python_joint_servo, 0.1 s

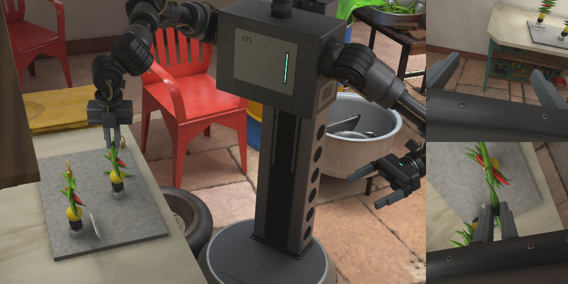R joints 118 -5 -141 51 -72 55 101, 644 -142 229, -7 -5 -100, -62 79 0, 11. L joints -32 50 60 128 -59 14 -113, 397 459 195, 80 -52 -30, -55 -83 -5, 110. Torso joints 674. Camera 1588 829 1040, -70 -49 -52, -58 81 2
right.servo_j([2.060, -0.092, -2.453, 0.886, -1.261, 0.968, 1.768])
right.gripper.move(0.011)
left.servo_j([-0.555, 0.866, 1.049, 2.237, -1.027, 0.250, -1.974])
left.gripper.move(0.110)
torso.move(0.674)

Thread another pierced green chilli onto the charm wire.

right.servo_j([2.088, -0.027, -2.429, 0.958, -1.266, 0.932, 1.794])
right.gripper.move(0.008)
left.servo_j([-0.555, 0.866, 1.048, 2.236, -1.027, 0.250, -1.974])
